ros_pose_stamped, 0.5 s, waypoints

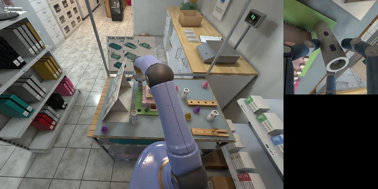R 684 188 123, 33 0 -94, 94 1 33, 43, tips 0 -29 146, 26 15 147, -26 16 146. Base. Camera 17 154 758, 64 2 -77, 3 -100 0
pose: {position: {x: 0.6841, y: 0.1875, z: 0.1231}, orientation: {x: 0.695, y: 0.699, z: 0.120, w: 0.120}}
gripper: {position: 0.0434}
thumb: {thumb_x: 0.0000, thumb_y: -0.0286, thumb_z: 0.1458}
index: {index_x: 0.0255, index_y: 0.0153, index_z: 0.1466}
middle: {middle_x: -0.0265, middle_y: 0.0156, middle_z: 0.1463}
base: {forward: 0.0000, left: 0.0000, turn_left: 0.000}

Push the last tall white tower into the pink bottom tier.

pose: {position: {x: 0.6841, y: 0.1875, z: 0.1371}, orientation: {x: 0.695, y: 0.699, z: 0.121, w: 0.120}}
gripper: {position: 0.0505}
thumb: {thumb_x: 0.0000, thumb_y: -0.0329, thumb_z: 0.1467}
index: {index_x: 0.0283, index_y: 0.0168, index_z: 0.1466}
middle: {middle_x: -0.0286, middle_y: 0.0162, middle_z: 0.1463}
base: {forward: 0.0000, left: 0.0001, turn_left: 0.000}
